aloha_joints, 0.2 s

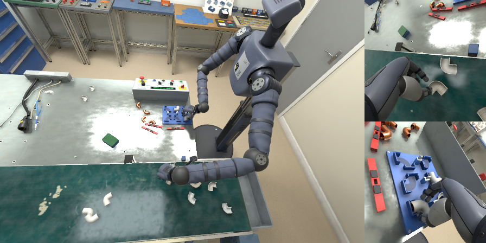R joints 39 0 -98 83 12 -104 132, 364 49 36, 0 3 -100, 77 -64 -2, 29, tips 15 25 124, 24 68 125, 7 68 125, -10 40 63, -22 40 57. L joints 23 69 -26 71 91 -68 -56, 473 551 191, -16 16 -97, -73 65 22, 4, tips 15 -33 124, 16 -60 126, 7 -44 74, -10 -40 66, -21 -39 59. Torso joints 826. Base. Camera 506 752 1011, -9 -56 -83, -99 -2 13
[0.403, 1.200, -0.447, 1.235, 1.591, -1.178, -0.983, 0.04, 0.015, -0.033, 0.124, 0.016, -0.060, 0.126, 0.007, -0.044, 0.074, -0.010, -0.040, 0.066, -0.021, -0.039, 0.059, 0.680, -0.005, -1.714, 1.457, 0.212, -1.811, 2.304, 0.30, 0.015, 0.025, 0.124, 0.024, 0.068, 0.125, 0.007, 0.068, 0.125, -0.010, 0.040, 0.063, -0.022, 0.040, 0.057, 0.826, 0.000, 0.000, 0.000]

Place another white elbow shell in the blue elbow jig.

[0.403, 1.200, -0.447, 1.235, 1.591, -1.178, -0.983, 0.04, 0.015, -0.033, 0.124, 0.015, -0.061, 0.126, 0.007, -0.044, 0.074, -0.010, -0.040, 0.065, -0.021, -0.040, 0.059, 0.681, -0.005, -1.713, 1.459, 0.213, -1.814, 2.303, 0.33, 0.015, 0.023, 0.124, 0.024, 0.070, 0.125, 0.007, 0.070, 0.125, -0.010, 0.040, 0.064, -0.021, 0.040, 0.058, 0.826, 0.000, 0.000, 0.000]
